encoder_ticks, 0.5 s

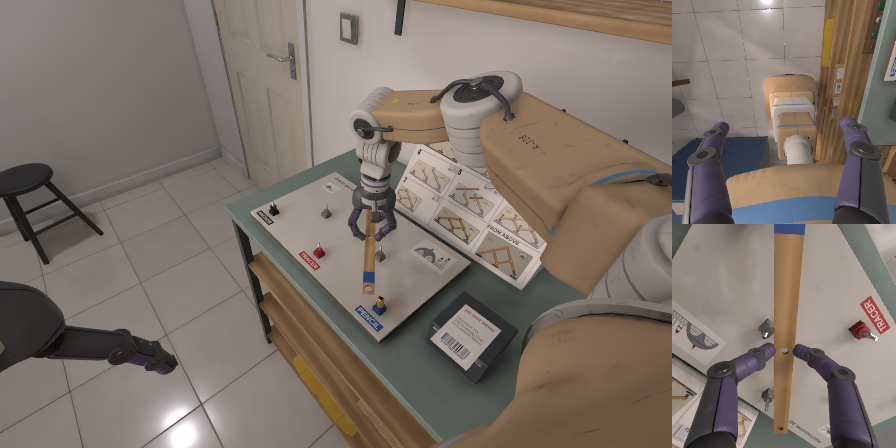R joints 89 41 -115 49 -69 15 58, 458 -481 88, 0 -1 -100, 72 70 0, 18, tips 0 -17 145, 0 17 146. L joints 127 2 -89 105 -82 37 -74, 282 48 351, -1 0 -100, 0 -100 0, 126, tips 0 75 146, 0 -74 147. Torso joints 581. Base. Head -40 42. Camera 82 -57 637, 57 -48 -67, -64 -77 0
3059,2510,738,2608,1266,2222,2705,18,0,-17,145,0,17,146,3498,2067,1038,3237,1118,2464,1207,126,0,75,146,0,-74,147,581,0,0,2048,1592,2527

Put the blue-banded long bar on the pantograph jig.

3060,2550,751,2660,1270,2196,2713,4,0,-4,139,0,-4,137,3499,2067,1038,3237,1118,2465,1207,126,0,75,146,0,-74,147,581,0,0,2048,1593,2527
